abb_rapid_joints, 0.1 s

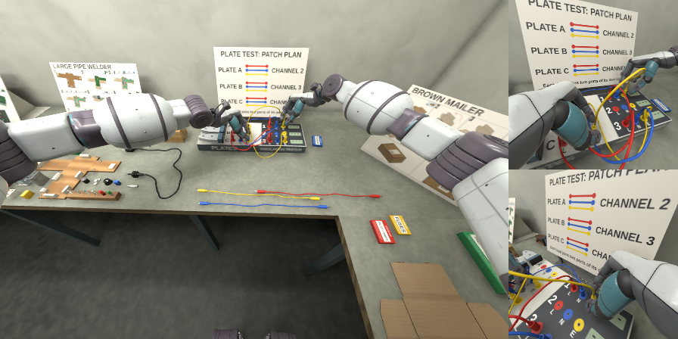R joints 100 35 -74 64 102 -49 7, 934 -118 866, -22 49 -84, 94 35 -4, 7, tips 21 38 153, 24 78 155, 9 54 89. L joints 106 46 -92 98 63 -33 73, 821 61 865, -5 -58 -81, -100 4 3, 8, tips 21 -38 153, 24 -78 155, 8 -55 96. Torso joints 406. Base. Camera 223 3 1351, 63 3 -78, 4 -100 0
T_ROB_R: MoveAbsJ [100.3,34.6,-74.0,63.6,101.9,-49.2,7.3], vmax, fine, tool0;
T_ROB_R: g_MoveTo 7.2;
T_ROB_R: Set_thumb [21.3,38.3,152.9];
T_ROB_R: Set_index [23.7,77.8,155.3];
T_ROB_R: Set_middle [8.9,54.1,89.3];
T_ROB_L: MoveAbsJ [106.2,46.4,-92.2,97.7,63.5,-32.9,72.6], vmax, fine, tool0;
T_ROB_L: g_MoveTo 8.0;
T_ROB_L: Set_thumb [21.3,-38.0,153.0];
T_ROB_L: Set_index [23.5,-78.1,154.9];
T_ROB_L: Set_middle [8.1,-54.6,96.1];
Set_torso [406.0];
Set_base [0.0,0.0,0.0];

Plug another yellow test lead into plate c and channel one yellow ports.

T_ROB_R: MoveAbsJ [103.7,35.7,-74.4,65.8,101.9,-51.4,10.3], vmax, fine, tool0;
T_ROB_R: g_MoveTo 7.7;
T_ROB_R: Set_thumb [20.9,37.6,152.8];
T_ROB_R: Set_index [23.8,77.4,155.3];
T_ROB_R: Set_middle [8.9,54.2,92.1];
T_ROB_L: MoveAbsJ [110.1,47.4,-91.5,99.5,67.6,-36.0,71.3], vmax, fine, tool0;
T_ROB_L: g_MoveTo 8.4;
T_ROB_L: Set_thumb [21.5,-37.7,153.1];
T_ROB_L: Set_index [23.1,-78.5,155.0];
T_ROB_L: Set_middle [7.8,-55.9,97.9];
Set_base [0.1,0.0,0.0];
